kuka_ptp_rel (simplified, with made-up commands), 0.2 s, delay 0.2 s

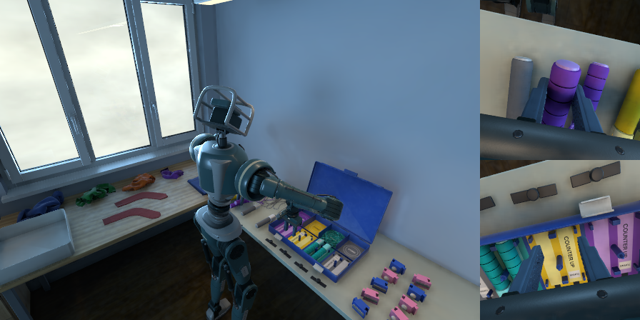R joints 69 56 -113 121 56 -64 76, 307 -220 103, 1 1 -100, -1 100 1, 45. L joints 74 46 -123 111 73 -58 69, 281 215 66, -23 1 -97, 2 100 0, 30. Torso joints 500. Base. Camera -545 -894 1064, 54 72 -44, 80 -61 -1

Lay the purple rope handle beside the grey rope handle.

L: PTP_REL {A1 0.60, A2 -1.56, A3 2.60, A4 -3.88, A5 10.97, A6 -6.43, A7 -5.09}
L: GRIP(0.2)
